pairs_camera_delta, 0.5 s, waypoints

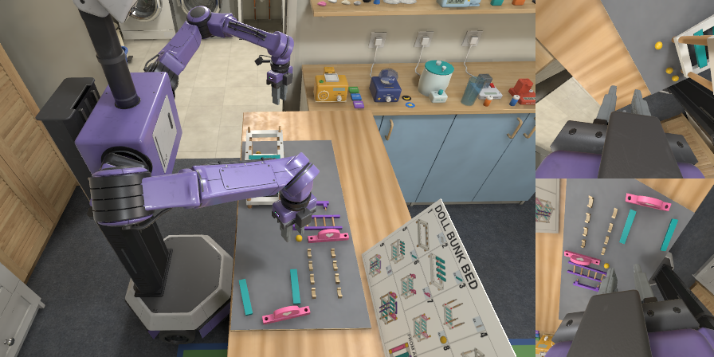R 63 134 863, 1 68 73, -84 41 -37, 32. L 45 -306 1306, 1 69 72, -66 55 -52, 30. Base. Camera 926, -1 -69 -72

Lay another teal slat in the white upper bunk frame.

R: position x=+11 y=+105 z=+38 rotation rx=-0.1 ry=+16.2 rz=+17.0 | L: position x=+1 y=+1 z=+1 | base forward=+0 left=+0 turn_left=+0.0
